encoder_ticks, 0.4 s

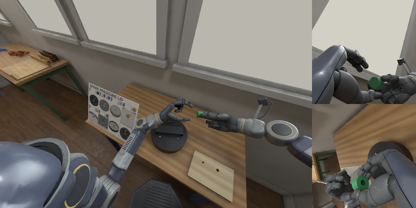R joints 81 87 -104 112 140 -33 64, 432 -126 1169, 0 100 1, 65 1 -76, 22, tips 16 27 124, 24 64 125, 6 64 125, -11 43 56, -22 42 51. L joints 15 3 -29 96 118 -48 -50, 432 -65 1170, -1 -100 0, -71 1 -71, 46, tips 15 -16 125, 23 -77 125, 6 -77 125, -10 -40 66, -22 -39 60. Torso joints 697. Base. Camera 110 16 1557, 65 15 -74, 23 -97 0
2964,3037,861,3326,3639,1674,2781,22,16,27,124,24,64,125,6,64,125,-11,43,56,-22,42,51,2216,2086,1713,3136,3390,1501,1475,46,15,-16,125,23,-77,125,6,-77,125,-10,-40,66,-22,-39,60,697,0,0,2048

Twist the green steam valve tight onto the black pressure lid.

2964,3038,861,3326,3639,1674,2781,8,17,38,122,23,58,124,6,61,124,-10,43,56,-22,42,50,2168,2102,1686,3119,3427,1566,1422,46,15,-16,125,23,-77,125,6,-77,125,-10,-41,65,-21,-39,60,697,0,0,2048
